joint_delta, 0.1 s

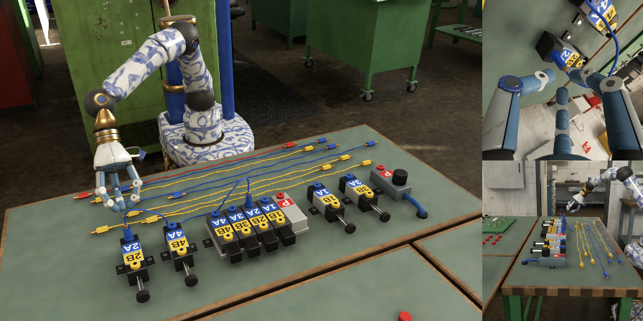R joints 19 33 -38 85 62 54 -85, 579 -358 121, 63 -2 -77, 77 10 63, 21, tips 0 -19 147, 16 10 146, -16 9 147. Torso joints 432. Base. Camera 1383 -368 701, -79 31 -53, 39 92 -3

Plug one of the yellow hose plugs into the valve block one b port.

R464502476475413515499501t500499500i500500500m500500500 B500500500
